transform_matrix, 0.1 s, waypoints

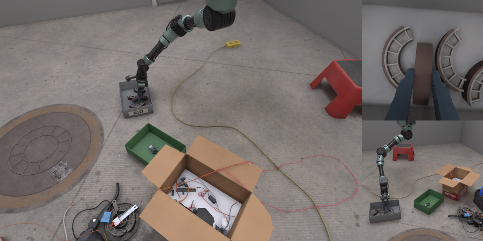R 401 -296 51, 24 -3 -97, -11 -99 0, 24. Camera 471 693 967, -22 -59 -77, -94 35 0
matrix: 0.964 -0.112 0.239 0.401 -0.108 -0.994 -0.028 -0.296 0.241 0.001 -0.971 0.051; gripper: 0.024

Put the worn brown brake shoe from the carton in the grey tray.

matrix: 0.964 -0.113 0.240 0.401 -0.109 -0.994 -0.029 -0.296 0.242 0.002 -0.970 0.049; gripper: 0.035
